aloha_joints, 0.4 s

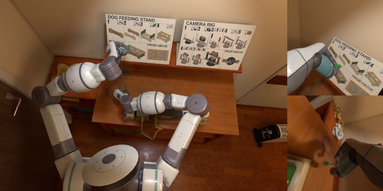R joints 143 29 -117 123 34 -56 40, 714 46 857, 59 -26 -77, 40 92 0, 24, tips 21 27 154, 22 89 155, 9 54 93. L joints 140 31 -64 106 53 -100 127, 795 7 1311, 56 -52 -65, -68 -73 0, 0, tips 22 -46 152, 24 -74 154, 9 -56 78. Torso joints 293. Base. Camera 160 -134 2181, 38 2 -93, 7 -100 1
[2.450, 0.534, -1.125, 1.842, 0.928, -1.745, 2.221, 0.00, 0.022, -0.046, 0.152, 0.024, -0.074, 0.154, 0.009, -0.056, 0.078, 2.495, 0.507, -2.038, 2.150, 0.599, -0.973, 0.699, 0.20, 0.021, 0.027, 0.154, 0.022, 0.089, 0.155, 0.009, 0.054, 0.093, 0.293, 0.000, 0.000, 0.000]

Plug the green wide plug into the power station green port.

[2.453, 0.534, -1.124, 1.840, 0.930, -1.747, 2.219, 0.00, 0.026, -0.067, 0.144, 0.028, -0.051, 0.145, 0.009, -0.056, 0.078, 2.591, 0.607, -2.185, 2.108, 0.658, -0.447, 0.354, 0.20, 0.021, 0.027, 0.154, 0.022, 0.089, 0.155, 0.009, 0.054, 0.093, 0.291, 0.000, 0.000, 0.000]
